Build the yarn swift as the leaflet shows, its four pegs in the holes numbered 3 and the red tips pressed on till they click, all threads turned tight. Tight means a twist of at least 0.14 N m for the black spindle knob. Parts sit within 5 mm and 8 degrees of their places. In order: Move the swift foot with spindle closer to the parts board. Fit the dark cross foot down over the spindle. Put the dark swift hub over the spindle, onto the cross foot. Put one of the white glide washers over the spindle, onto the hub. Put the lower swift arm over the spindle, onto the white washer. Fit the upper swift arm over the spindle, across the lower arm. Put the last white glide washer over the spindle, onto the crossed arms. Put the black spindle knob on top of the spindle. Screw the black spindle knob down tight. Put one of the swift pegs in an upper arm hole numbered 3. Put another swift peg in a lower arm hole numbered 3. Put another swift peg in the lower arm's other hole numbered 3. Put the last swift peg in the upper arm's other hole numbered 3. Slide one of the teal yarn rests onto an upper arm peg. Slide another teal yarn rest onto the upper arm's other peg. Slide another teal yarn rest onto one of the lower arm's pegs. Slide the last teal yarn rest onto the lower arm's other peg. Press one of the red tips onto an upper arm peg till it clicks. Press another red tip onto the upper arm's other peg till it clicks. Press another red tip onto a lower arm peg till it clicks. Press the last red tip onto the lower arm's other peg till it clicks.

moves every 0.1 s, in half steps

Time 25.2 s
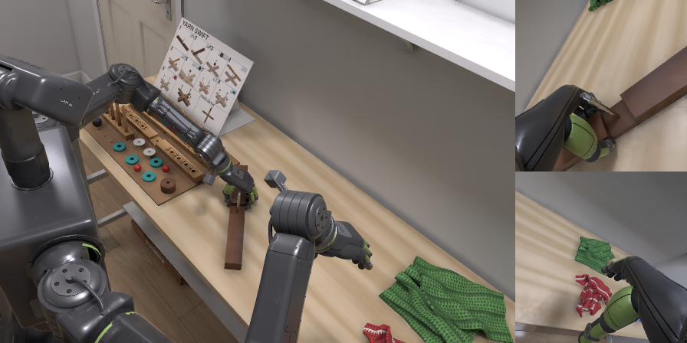C542 R546659373500600500589500546096t515488623i521606624m504606625r487607622l472604602e506654300 L507747488499600497400499506040t516482624i521428625m504428625r488428622l472429609e421665518

L497506499
L497496499
hold
hold
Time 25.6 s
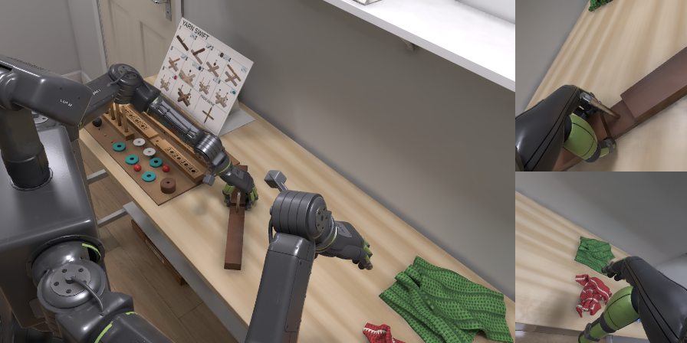C542 R546659373500600500589500546096t515488623i521606624m504606625r487607622l472604602e506654300 L507746487499600497400499506040t516482624i521428625m504428625r488428622l472429609e421666518

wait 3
L498498501500500500500t498480496i500511498m501506499r500503499l501501500
Lt499500500i500501500m500501500r500501500l500501500
Lt500502500i500498500m500498500r500498500l500498500
L497498499500500500500t500503500i500496500m500496500r500495500l500495500
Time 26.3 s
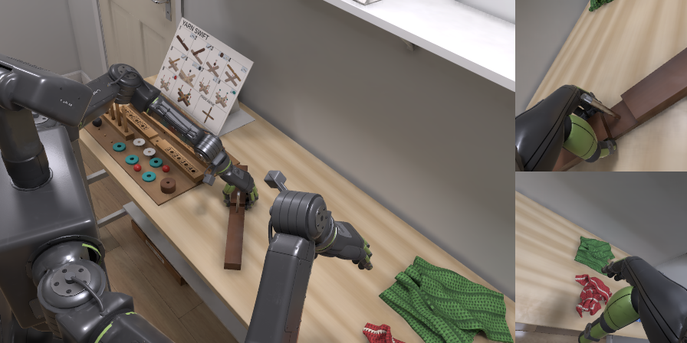C542 R546659372500600500589500546096t515488623i521606624m504606625r487607622l472604602e506654300 L507746487499600497400499506043t516485625i521427625m504427625r488428622l472429609e421666518

Lt500508499i500489500m500489500r500492500l500486500
Li500489500r500490500
Lt500504500i500494500m500494500
Lt500499500
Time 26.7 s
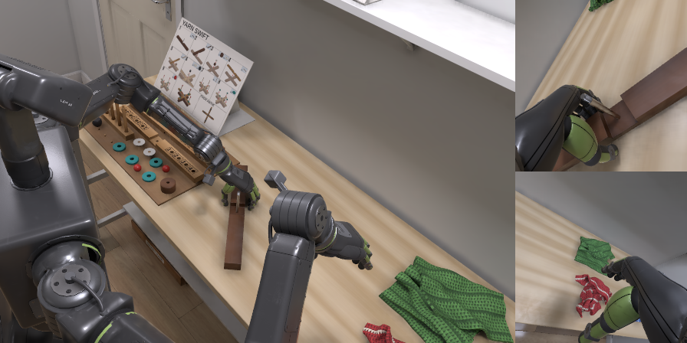C542 R546659373500600500589500546096t515488623i521606624m504606625r487607622l472604602e506654300 L507746487499600497400499506060t516492624i521416625m504417626r487419622l472416609e420666518

L498488501t500499501i500499500m500499500r500498500l500498500
L498472501i500499500
L498446501
L497422499
